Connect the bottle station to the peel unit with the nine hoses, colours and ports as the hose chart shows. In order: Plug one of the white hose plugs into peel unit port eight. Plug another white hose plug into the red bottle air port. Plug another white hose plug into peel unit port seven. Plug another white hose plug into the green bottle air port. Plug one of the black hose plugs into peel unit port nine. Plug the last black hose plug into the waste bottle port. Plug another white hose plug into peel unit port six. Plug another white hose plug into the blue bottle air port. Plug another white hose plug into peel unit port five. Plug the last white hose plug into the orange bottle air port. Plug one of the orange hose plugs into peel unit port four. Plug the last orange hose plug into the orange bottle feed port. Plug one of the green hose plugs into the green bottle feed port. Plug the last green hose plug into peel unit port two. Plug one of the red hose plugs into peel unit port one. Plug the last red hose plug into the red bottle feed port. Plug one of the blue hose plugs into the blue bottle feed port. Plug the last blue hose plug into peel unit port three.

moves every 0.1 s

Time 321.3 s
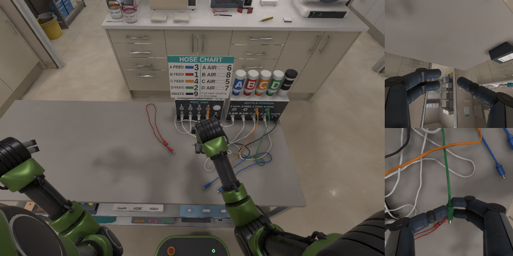C555 R508681352490599500499500400004t500491625i512512631m488513632e547657262 L355641326467572561409494459026t500522629i512479631m488478631e435658253 E500554

R523469529499534499500
R525481531499536499500
R526489532500537499500
R526495532500537499500
R527498531500536499500
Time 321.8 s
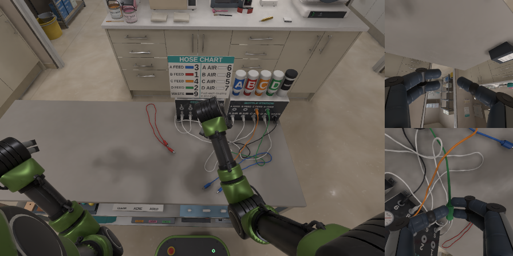C555 R520672368492600505443499418004t500491625i512512631m488513632e543652275 L355641325467572561409494459026t500522629i512479631m488478631e435658253 E500554

R525499530500534499500
R523499527500531499500
R519499523500527499500
R516499519500523499500
R511499512500515499500
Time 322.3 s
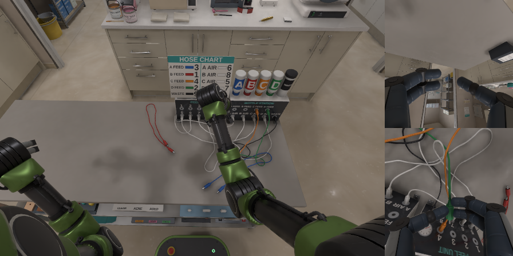C555 R528673379496600507414500450004t500491625i512512631m488513632e541646288 L355641325467572561409494459026t500522629i512479631m488478631e435658253 E500554

hold
hold
hold
hold
B500503500
B500513500
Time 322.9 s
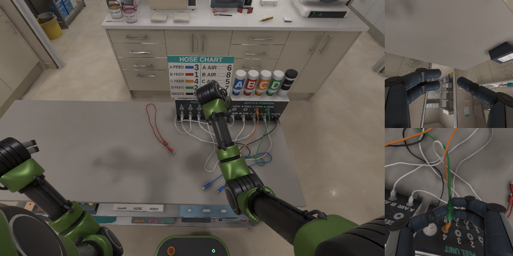C555 R529672379496600507412500453004t500491625i512512631m488513632e540645290 L355641325467572561409494459026t500522629i512479631m488478631e435658253 E500554

B500527500
B500540500
B500549501
B500554501
B500554501
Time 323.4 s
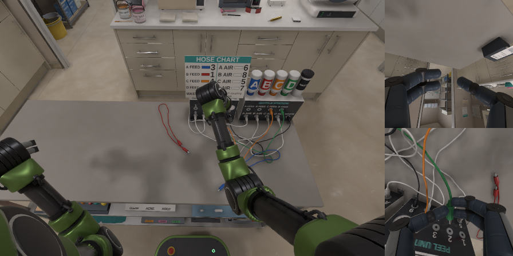C555 R528672379496600507412500453004t500491625i512512631m488513632e537645290 L354641325467572561409494458026t500522629i512479631m488478631e431658253 E500554

B500550500
B500542500
B500531500
B500517500
hold
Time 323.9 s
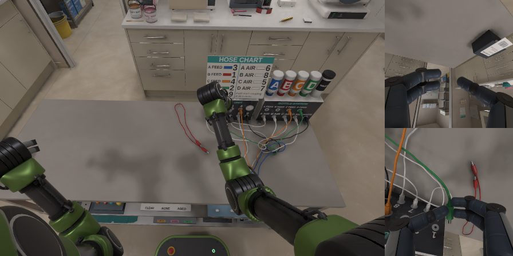C555 R530672379497600507412500453004t500491625i512512631m488513632e543645289 L356641325468572561409494459026t500522629i512479631m488478631e437658253 E500554

hold
hold
hold
hold
hold
